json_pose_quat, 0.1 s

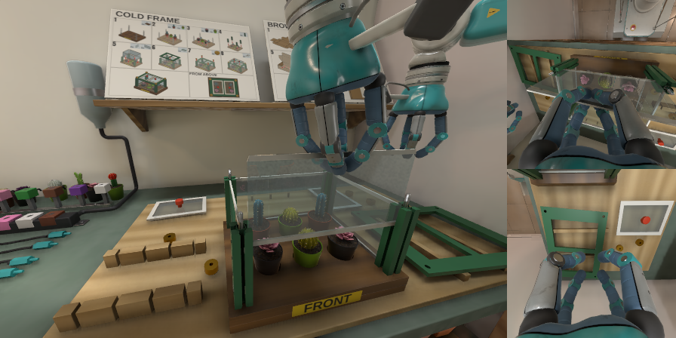R 442 -423 1040, 0 0 -100, 68 -73 0, 29, tips 0 -21 123, 21 0 123, 0 21 123, -21 0 123. L 329 -161 1060, 0 -30 -96, -70 68 -21, 2, tips 0 8 123, 8 0 123, 0 -8 123, -8 0 123. Base. Camera 167 -21 1109, 93 -22 -29, -23 -97 0
{"right": {"position": [0.442, -0.423, 1.040], "rotation": [0.002, 0.930, 0.366, 0.000], "gripper": 0.029, "thumb": [0.000, -0.021, 0.123], "index": [0.021, 0.000, 0.123], "middle": [0.000, 0.021, 0.123], "ring": [-0.021, 0.000, 0.123]}, "left": {"position": [0.329, -0.161, 1.060], "rotation": [0.056, 0.377, -0.914, 0.138], "gripper": 0.002, "thumb": [0.000, 0.008, 0.123], "index": [0.008, 0.000, 0.123], "middle": [0.000, -0.008, 0.123], "ring": [-0.008, 0.000, 0.123]}, "base": [0.000, 0.000, 0.000]}

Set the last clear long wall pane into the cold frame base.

{"right": {"middle": [0.000, 0.022, 0.123]}, "left": {"position": [0.328, -0.161, 1.023], "gripper": 0.000, "thumb": [0.000, -0.003, 0.116], "index": [-0.006, 0.000, 0.113], "middle": [0.000, 0.010, 0.113], "ring": [0.007, 0.000, 0.114]}}
